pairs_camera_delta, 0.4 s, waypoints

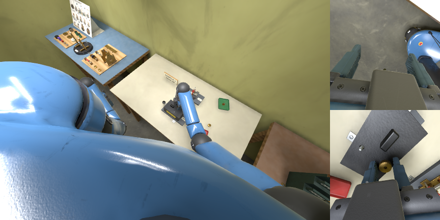R 106 -29 853, 0 43 90, -19 -89 43, 33. L -451 -56 839, 0 43 90, 93 34 -16, 94. Base. Camera 855, 0 -43 -90

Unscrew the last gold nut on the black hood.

R: position x=+0 y=+0 z=+0 rotation rx=+0.0 ry=+22.0 rz=+45.9 | L: position x=+0 y=+0 z=+0 | base forward=+0 left=+0 turn_left=+0.0
